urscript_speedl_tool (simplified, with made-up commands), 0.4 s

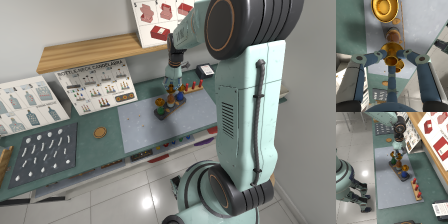R 21 518 516, -7 100 1, 2 1 -100, 26, tips 0 -21 147, 17 10 147, -20 11 146. Base. Head -20 57. Camera 746, 0 84 54, 100 0 0

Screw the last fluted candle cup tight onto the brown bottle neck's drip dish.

speedl(in_tool([-0.001, 0.002, -0.001, -0.01, 0.01, 1.86]), a=5)
rq_move(239)
set_thumb([0.000, 0.013, -0.005])
set_index([-0.013, -0.008, -0.007])
set_middle([0.011, -0.010, -0.005])
set_base([0.000, 0.000, 0.000])
set_head([0.00, 0.00])
